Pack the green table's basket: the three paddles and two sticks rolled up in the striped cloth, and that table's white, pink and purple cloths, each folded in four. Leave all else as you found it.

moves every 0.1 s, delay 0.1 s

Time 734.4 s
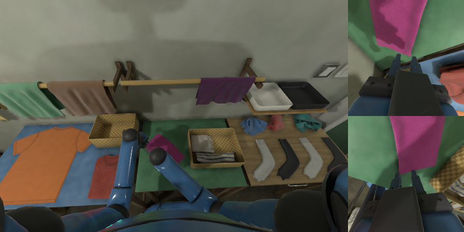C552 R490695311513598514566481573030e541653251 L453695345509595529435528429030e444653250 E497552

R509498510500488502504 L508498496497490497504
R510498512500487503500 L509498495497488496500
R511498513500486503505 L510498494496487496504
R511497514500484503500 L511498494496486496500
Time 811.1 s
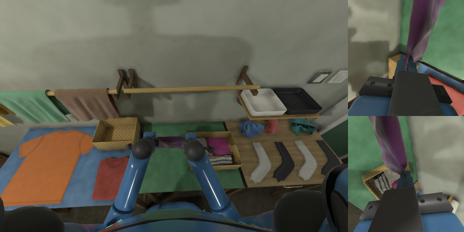C552 R520664338503576564504436576003e554654237 L470664340503577564496564423010e442654236 E497552

R500517499e499520502 L500517500e500520501
R500513500e498520504 L500513500e501520503
R500507500e498513503 L500507500e501513502
R500502500500501499500
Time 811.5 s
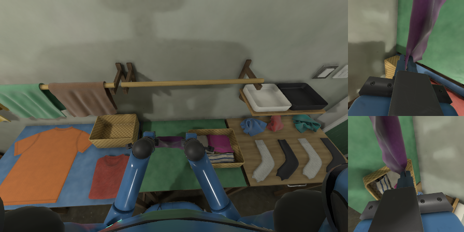C552 R520663338503576564504436576003e554655238 L470663340503577564496564423010e442655236 E497552

hold
R500500499500500500500
hold
hold
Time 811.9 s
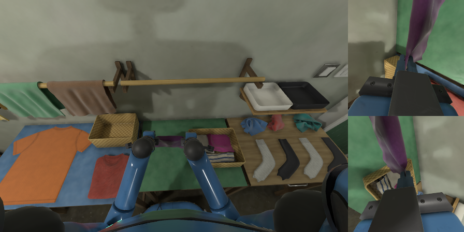C552 R520662338504576564504435576003e553654239 L470662340503577564496564423010e442654237 E497552

hold
hold
R499502498498504501500 L499502505499504500500
R497503496497508501500 L499503510497508500500
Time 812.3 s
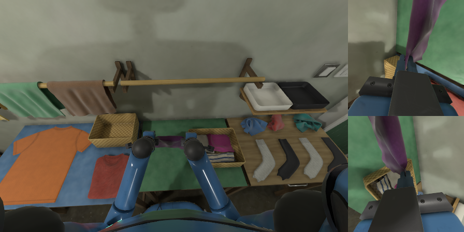C552 R520662338504576564504435576003e553654238 L470662340503577564496564423010e442654236 E497552

R495504495496510501500 L498504513496511500500
R495505494495512501500 L498504516496513501500
R495505494495513501500 L498506517496513501500
R495505494496513501500 L498506517496513500500
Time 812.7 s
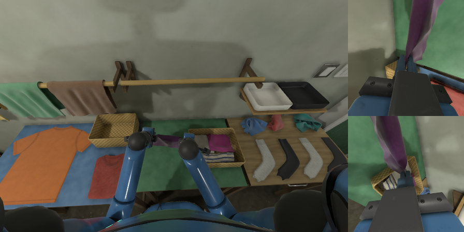C552 R518664335512580559517440578003e551654242 L470664346512580559483560422010e444654243 E497552

R496505494496513501500 L498505516496513500500
R497505495496513501500 L499504515496512501500
R498506496496512501500 L501505515497512502500
R499506497497511502500 L503506515497512502500
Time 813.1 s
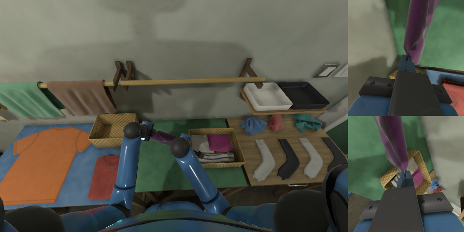C552 R516666333521584551533445577003e547654247 L469666353522584550467555423003e445653253 E497552

R500506498497512502500 L507506515497511502500
R500506498497512502500 L509505516498511502500
R500507498497512502500 L511506515498512502500
R500507499497511502500 L512506514498511502500
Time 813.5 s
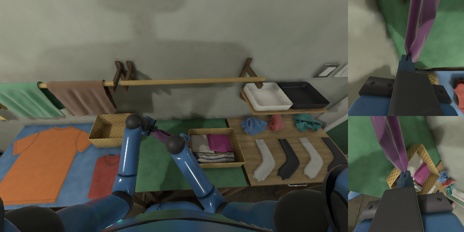C552 R516669332527586542548450572003e544653251 L472669360528586542452550428003e446650263 E497552

R500506499498510501500 L511506513498510502500
R500506498498509501500 L510506511498509501500
R499507497498506501500 L508507507499506501500
R498508496498504501500 L505507504499504501500
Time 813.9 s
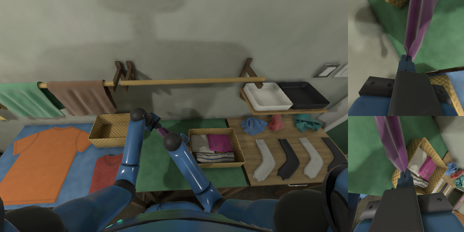C552 R515672332531588536559453565003e542653254 L477672365532588535441547434003e448648271 E497552

R497507495 L501507500498502501500
R495507494499501500500 L496508496
R493509492498500501500 L492508492499500501500
R491509490 L490508490499500501500
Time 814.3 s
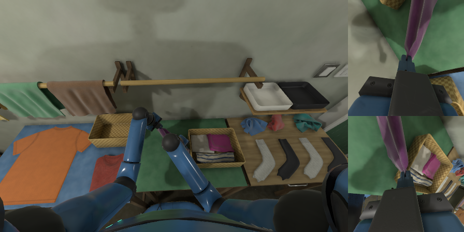C552 R514676330532589532563455563003e542653254 L478676366532590531437544437003e448647272 E497552

R490509489499500501500 L490509489499500501500
R490509490499500502500 L490509489
R491509490 L490509490500499502500
R492509491499500501500 L491509491
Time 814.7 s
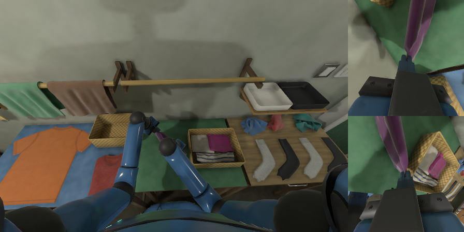C552 R510680325530591530564458564003e543653252 L473680361531590529436543436003e447649268 E497552

R492509492498500501500 L492509492500500502500
R492509492498500502500 L492509492500500503500
R492509492 L492509492500499503500
R492509491499500501500 L492509492500499502500
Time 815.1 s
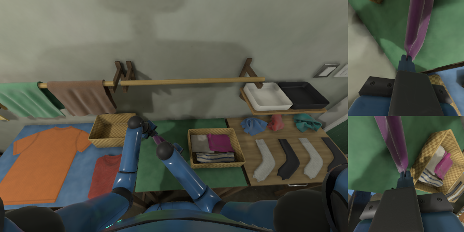C552 R506683322529591528565460565003e543653251 L470683358528591530435541436003e446650263 E497552

R492510491499500501500 L492510492499499502500
R493510492499500502500 L492511492499499503500
R493510492 L492511492500499503500
R492511491498500501500 L492511492
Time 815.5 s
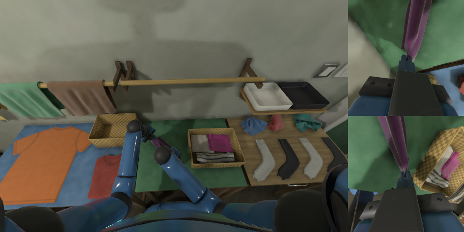C552 R503688319527592527565462565003e544653250 L466688355524592530435538434003e445651259 E497552

R492512491 L492511492501500502500
R492512492499500501500 L492513491500499502500
R492513492 L493513492500499502500
R493513492499500501500 L493513492500500502500
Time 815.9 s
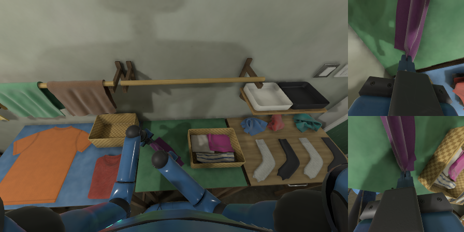C552 R499694314525593525566464566003e544653249 L462694351521593530434536434003e444652254 E497552

R493513492 L492513492501500502500
R492514492499500501500 L492513492501499502500
R492515491499500501500 L492515491501499503500
R492516491499500501500 L492516492501499503500
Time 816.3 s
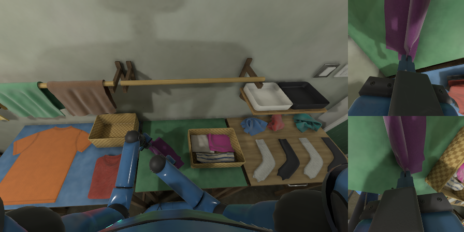C552 R495700311525594524566465566003e544653248 L459700347518593531434535434003e444653249 E497552

R493515492499500501500 L492515492500499502500
R494512494 L494512494500499502500
R496507496499500501500 L497508496
hold
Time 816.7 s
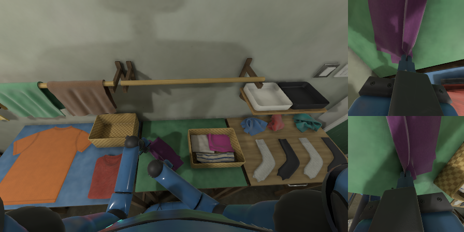C552 R492707308523594524567467567003e544653248 L455706344514594532433533433003e443653245 E497552

hold
hold
hold
R503494503 L502494503500501499500
R506487507501500499500 L506487507500501498500
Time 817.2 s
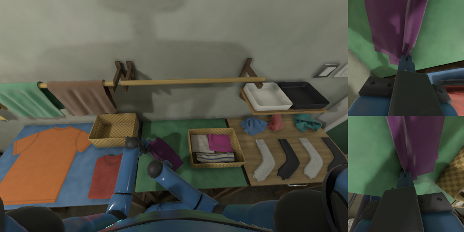C552 R491707307523595523567468567003e543653248 L455707343513594532433532433003e443654245 E497552

R508483509 L508483509499501498500
R509481510501500499500 L510481509499501497500
R510480510502500498500 L510480510500501497500
R510480510502500498500 L510480510500501497500
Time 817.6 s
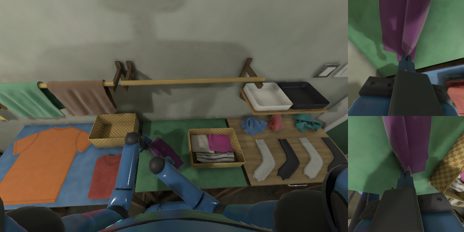C552 R495700311524594524567466567003e544653248 L459700347517593531434534434003e444653249 E497552

R510481510502500498500 L510481510500501496500
R509483510502500498500 L509483510500501496500
R509483510502500498500 L510483511500501496500
R510483510502500498500 L510483510500501497500
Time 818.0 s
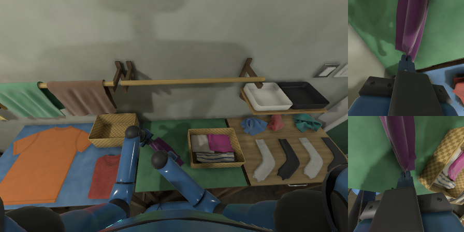C552 R499692315526593527565463566003e544653249 L463692351523592531434538435003e444652255 E497552

R510483510502500498500 L510483510501501497500
R510483510502500497500 L510483510501501496500
R510483510502500497500 L510483510501501496500
R510483510503500498500 L509483510501501497500
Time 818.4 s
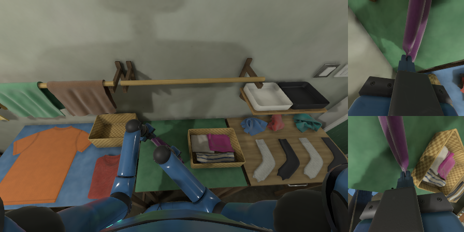C552 R504684320529591529564459565003e543653250 L467684356528591531436542436003e445651260 E497552

R510484510503500498500 L510483511501501497500
R511483511502501497500 L511483511501500497500
R511483511502501497500 L510483510502500498500
R510483510503500497500 L509483510503500498500
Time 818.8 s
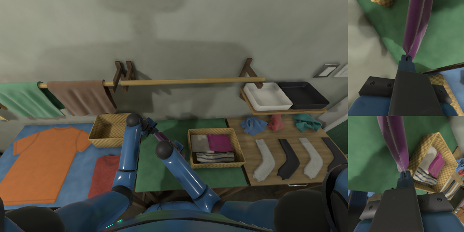C552 R508677325532589532563454563003e542653252 L472677360533589532437546437003e446649266 E497552

R508485508 L508485509503500498500
R506489506502500498500 L507489506502500498500
R504495503 L504494503
R501498501 L501498501
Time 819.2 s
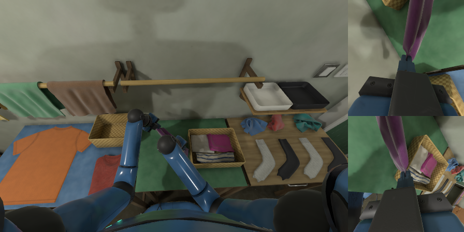C552 R512670328535587535561450561003e541652254 L476671364535587535439550439003e447648269 E497552

hold
R500500500
hold
hold
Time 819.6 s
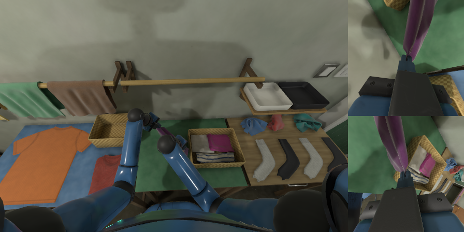C552 R512670329536586536561449561003e541652254 L476670364536587535439550439003e447648270 E497552

hold
hold
hold
hold
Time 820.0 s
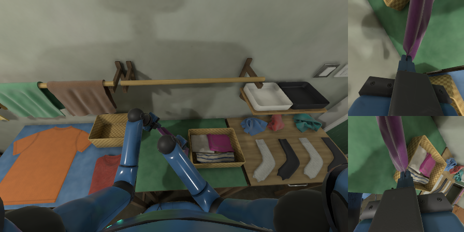C552 R512670329536586536561450561003e541652254 L476670364536587535439550439003e447648270 E497552

hold
hold
R503502504 L504501504
R507504507499500501500 L507503508500500501500
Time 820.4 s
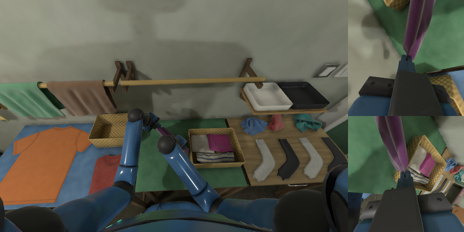C552 R512670329536586536561450561003e541652254 L476670364536587535439550439003e447648270 E497552

R508505508 L507505509499500501500
R506506507499500501500 L506507507499499501500
R502509503498500501500 L503508503499499501500
R499511498498500501500 L499510499498500502500
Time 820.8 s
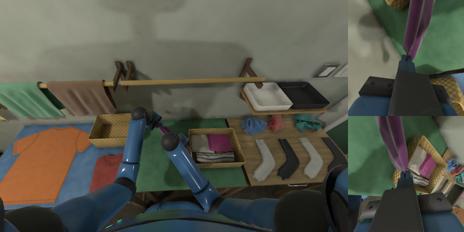C552 R515673332534587534562451562003e541652254 L479673368534587535438549438003e448647272 E497552

R496512496499500502500 L496512496
R495513495499500502500 L495513495499500501500
R494513493498500502500 L494513493498500502500
R493513492 L493513492498500502500
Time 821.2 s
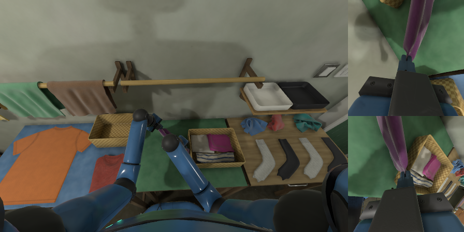C552 R514678331532589532563454563003e542653253 L478678367532589532437546437003e448647272 E497552

R492512491499500502500 L491513492
R491512491498500502500 L491512491499500502500
R491510491 L491510490
R492509491499500501500 L492509491499499502500
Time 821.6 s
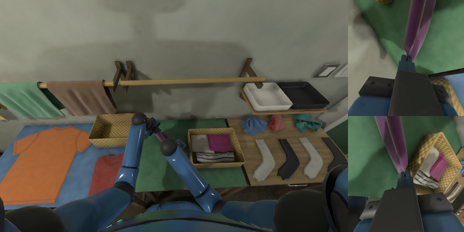C552 R510684327530591530564458564003e543653252 L474684363530590530436543436003e447649268 E497552

R492508491498500502500 L492508492500499502500
R493507492 L492506492500500503500
R493507492499500501500 L492507492500499503500
R492507492499500501500 L493507492500499502500
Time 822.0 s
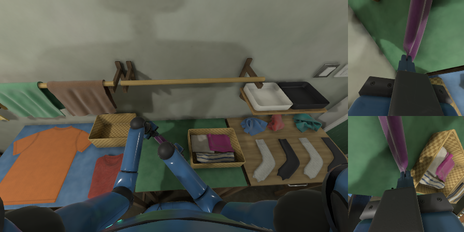C552 R507688323528592528565460565003e544653251 L471687359526592530435540435003e446650264 E497552

R492507492499500502500 L492507492500499502500
R492507492499500502500 L492508492500499503500
R492508491498500501500 L492508492
R492509491 L492509491500500502500
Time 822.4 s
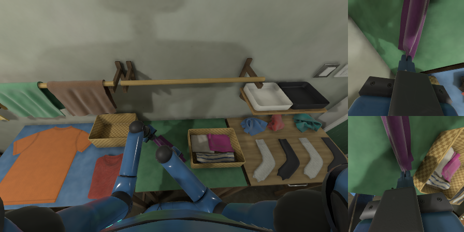C552 R503691320526593527566462565003e544653250 L467691356522592531435538434003e445651260 E497552

R491510491499500501500 L491510491500500502500
R491510491 L491510491500499502500
R491510491499500501500 L491510490500499502500
R491511490 L491510491500499502500
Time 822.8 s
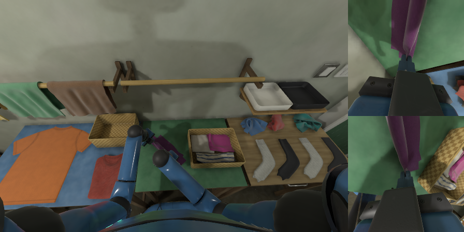C552 R499695316526593525566464566003e544653249 L463695352520593531434536434003e445652255 E497552

R491510491499500501500 L492511491500499502500
R492510491 L492511491501500502500
R491510491499500501500 L491510491501500502500
R491510490 L491510490500499502500
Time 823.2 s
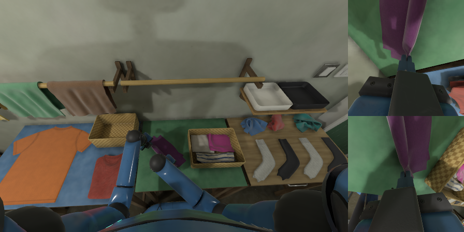C552 R495700312525594524566465566003e543653249 L459700348517593532434534434003e444653250 E497552

R491510490499500501500 L491510490500499502500
R492510491 L491510491501500502500
R493509493 L493508493
R494506495500500501500 L495507494500499501500
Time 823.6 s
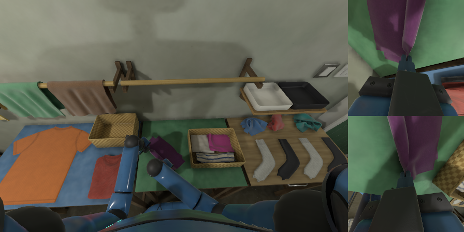C552 R491705308524594523567467567003e543653249 L455705344514594532433533433003e443653245 E497552

R497503497 L497503497
hold
L500500500
hold
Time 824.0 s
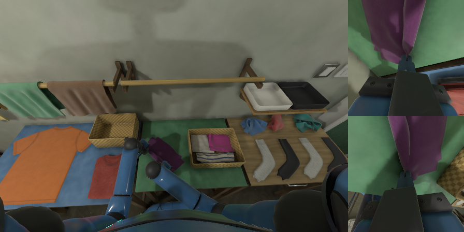C552 R490707306523595523567467567003e543653248 L454707342513594533433533433003e443654243 E497552

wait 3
L501499501500500500506
L501499502500501500515
L502499502
L502499502500500500521
L502498502
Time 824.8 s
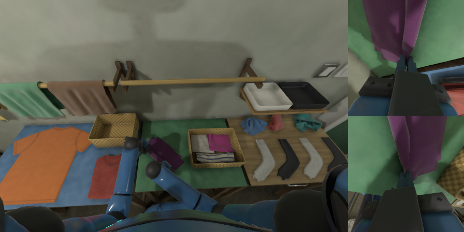C552 R490707306523595523567467567003e543653248 L454706343513594532433532433017e443654244 E497552

hold
L500497499501500501500
L499496498
L497496497
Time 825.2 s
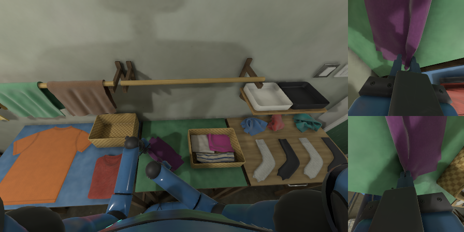C552 R490707306523595523567467567003e543653248 L455706343512594533433532433024e443654244 E497552

L496496496501500501500
L496496495
L495496495501499500500
L494496494
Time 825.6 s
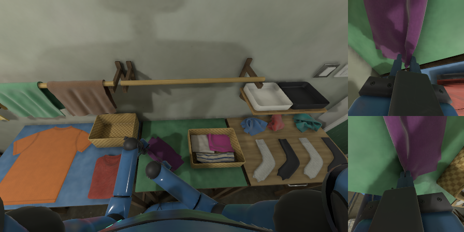C552 R490707306523595523567467567003e543653248 L453704342511593534432532434024e443654242 E497552

L494496494
L496495495500500501500
L498494497500500501504
L501490501498500502500
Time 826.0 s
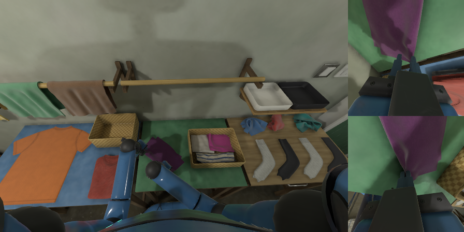C552 R490707307523595523567467567003e543653248 L451702339511593535433533433024e443654239 E497552

L504487504496500503511
L507487507493501504500
L509489510491501504506
L510494515490501504500
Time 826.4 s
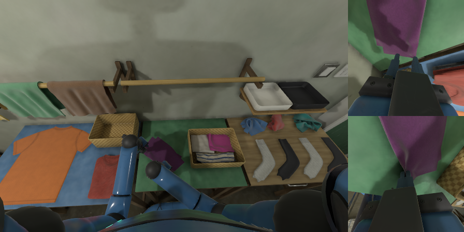C552 R490707307523595523567467567003e543653249 L452697341507595529431526432035e444654245 E497552

L510500518489501503505
L509503522488500502500
L510504524488500502504
L509503521489501502500
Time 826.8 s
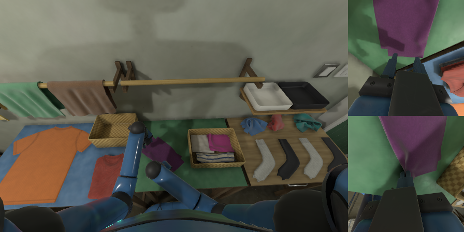C552 R490707306523595523567467567003e543653248 L457696349502599513430511430046e446650263 E497552

L506502516492501501500
R500500499 L503501508496500501500
L501500502499500500500
hold
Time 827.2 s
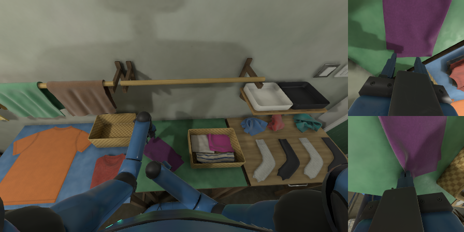C552 R490707306523595523567467567003e543653248 L459698355500600501429500430050e448645276 E497552

L500499500
hold
hold
R501499501500500500510
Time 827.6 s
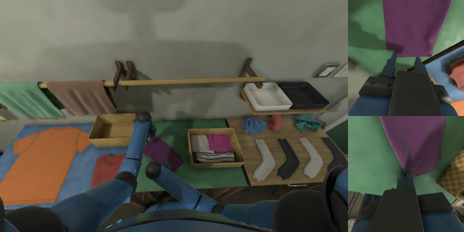C552 R490707306523595523567467567003e543653248 L460698356500600500429500430050e449645277 E497552

R501499502500500500516
R502499502
R502498502500500500516
R502498502
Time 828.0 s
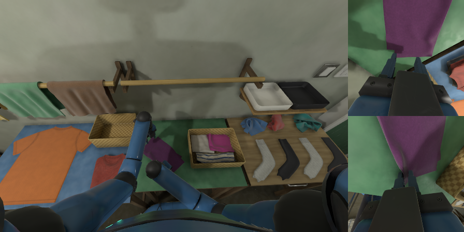C552 R490706307523595523567467567019e543653248 L460698356500600500429500430050e449645277 E497552

R501498501499500500500
R500498500
R498497498499500501500
R497496497498500503500
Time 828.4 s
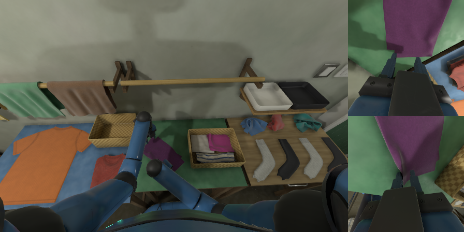C552 R491706307523595522567468567024e543653249 L460698356500600500429500430050e448645277 E497552

R496495496497500503500
R496495495497500502500
R495496495498500502500
R494496495498500502500
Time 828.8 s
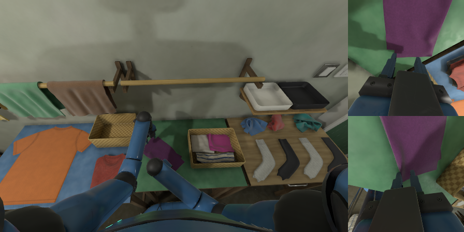C552 R489704306519596519568473568024e543653249 L460698356500600500429500430050e448645277 E497552

R495496494498500502500
R496495495498500502500
R497494497497500503505
R501490501496500504500
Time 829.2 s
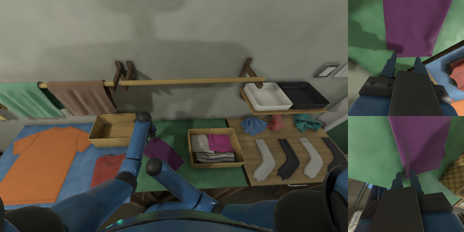C552 R487702304516597516569477569024e543653249 L460698356500600500429500430050e449645277 E497552

R505487504495500504511
R507487507495500504500
R508488509496499505514
R508492509498498504500
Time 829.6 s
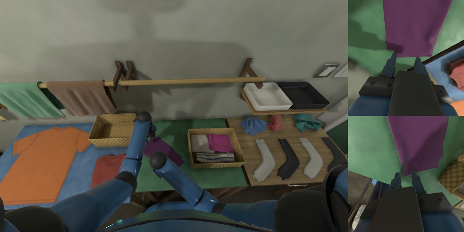C552 R488697305510599509570487570035e543653249 L460698356500600500429500430050e449645277 E497552

R507495509499497503503 L500500500500499501500
R506497510500494503500 L500500500500498501500
R507498510500491503500 L499500500500497501500
R507498510500488503500 L499501500501496501500
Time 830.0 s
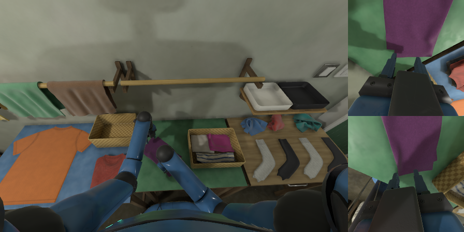C552 R492694309503600507566492574041e544653250 L460698356499600500430500429050e449645277 E497552

R507497511501486503504 L499501500501496502500
R507497512502485502500 L499501500500495502500
R507498512502484501500 L499501500500494502500
R506499511501483501500 L499501500501494502500
